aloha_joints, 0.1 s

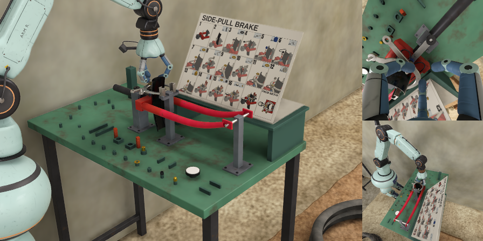R joints 22 22 92 4 58 -24, 467 -193 186, 0 0 -100, 100 -1 0, 38, tips 0 -25 132, 24 14 133, -24 14 133. Torso joints 245. Base. Camera -912 -1120 826, 78 46 -43, 50 -87 -3
[0.391, 0.384, 1.602, 0.070, 1.007, -0.411, 0.27, 0.000, -0.025, 0.132, 0.024, 0.014, 0.133, -0.024, 0.014, 0.133, 0.245, 0.000, 0.000, 0.000]

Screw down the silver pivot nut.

[0.406, 0.338, 1.685, 0.076, 0.971, -0.435, 0.27, 0.000, -0.025, 0.132, 0.024, 0.014, 0.133, -0.024, 0.014, 0.133, 0.245, 0.000, 0.000, 0.000]
